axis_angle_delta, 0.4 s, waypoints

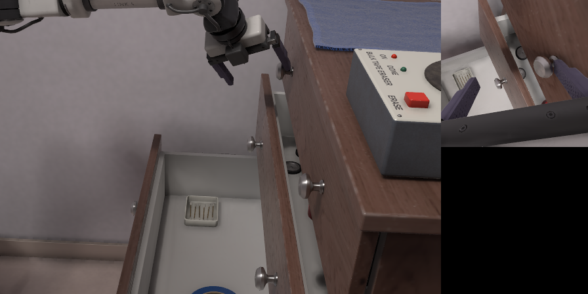R 904 -146 713, 62 -9 -78, 39 -83 41, 110. Camera 64 -730 1125, 68 54 -50, 64 -76 5

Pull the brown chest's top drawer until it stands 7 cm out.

position: -1.1 2.1 -0.5; rotation: 0.66 0.65 0.38 1.5
